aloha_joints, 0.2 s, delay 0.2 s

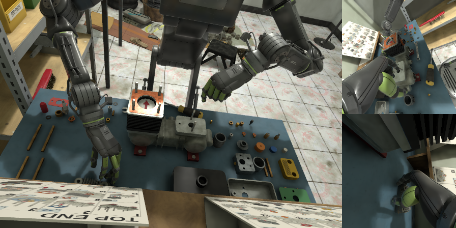R joints 45 48 -68 80 63 -26 -44, 575 -255 25, 45 -21 -87, 43 90 0, 39, tips 15 22 126, 21 78 128, 4 75 128, -12 107 120, -30 75 111. L joints 40 40 -46 124 67 -77 -8, 371 73 182, 0 0 -100, -31 95 0, 39, tips 15 -10 124, 15 -84 125, 7 -43 74, -10 -40 66, -21 -39 60. Torso joints 458. Base. Camera 892 -154 662, -66 13 -74, -1 98 18
[0.692, 0.698, -0.807, 2.162, 1.163, -1.343, -0.143, 0.41, 0.015, -0.010, 0.124, 0.015, -0.084, 0.125, 0.007, -0.043, 0.074, -0.010, -0.040, 0.066, -0.021, -0.039, 0.060, 0.786, 0.830, -1.194, 1.401, 1.096, -0.454, -0.762, 0.41, 0.015, 0.022, 0.126, 0.021, 0.078, 0.128, 0.004, 0.075, 0.128, -0.012, 0.107, 0.120, -0.030, 0.075, 0.111, 0.458, 0.000, 0.000, 0.000]

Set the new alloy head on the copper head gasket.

[0.692, 0.698, -0.807, 2.162, 1.163, -1.343, -0.144, 0.41, 0.015, -0.009, 0.125, 0.015, -0.084, 0.125, 0.007, -0.043, 0.074, -0.010, -0.040, 0.065, -0.021, -0.039, 0.060, 0.837, 0.849, -1.225, 1.368, 1.361, -0.465, -1.046, 1.00, 0.016, -0.020, 0.118, 0.021, 0.114, 0.120, 0.004, 0.113, 0.121, -0.012, 0.115, 0.117, -0.027, 0.108, 0.099, 0.458, 0.000, 0.000, 0.000]
